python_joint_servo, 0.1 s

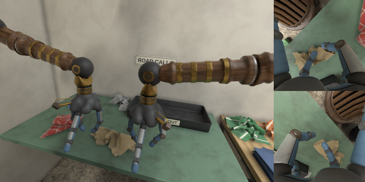R joints 51 68 -125 131 50 -81 0, 400 -131 94, 1 0 -100, -1 100 0, 35, tips 0 -30 179, 145 0 158, 0 24 179, -144 0 159. L joints 49 71 -126 129 52 -77 6, 408 135 84, -1 0 -100, -9 100 0, 26, tips 0 23 179, 145 0 158, 0 -23 179, -146 0 157. Torso joints 480. Base. Camera -42 -196 485, 90 22 -36, 26 -96 6
right.servo_j([0.886, 1.191, -2.177, 2.283, 0.874, -1.413, 0.000])
right.gripper.move(0.035)
right.move_thumb(0.000, -0.030, 0.179)
right.move_index(0.145, 0.000, 0.158)
right.move_middle(0.000, 0.024, 0.179)
right.move_ring(-0.144, 0.000, 0.159)
left.servo_j([0.852, 1.239, -2.201, 2.245, 0.907, -1.337, 0.097])
left.gripper.move(0.026)
left.move_thumb(0.000, 0.023, 0.179)
left.move_index(0.145, 0.000, 0.158)
left.move_middle(0.000, -0.023, 0.179)
left.move_ring(-0.146, 0.000, 0.157)
torso.move(0.480)
base.move(0.000, 0.000, 0.000)

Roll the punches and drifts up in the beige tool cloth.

right.servo_j([0.889, 1.188, -2.188, 2.287, 0.865, -1.412, 0.005])
right.gripper.move(0.024)
right.move_thumb(0.000, -0.025, 0.176)
right.move_index(0.143, 0.000, 0.160)
right.move_middle(0.000, 0.013, 0.174)
right.move_ring(-0.144, 0.000, 0.158)
left.servo_j([0.793, 1.207, -2.190, 2.209, 0.894, -1.348, 0.102])
left.move_index(0.146, 0.000, 0.158)
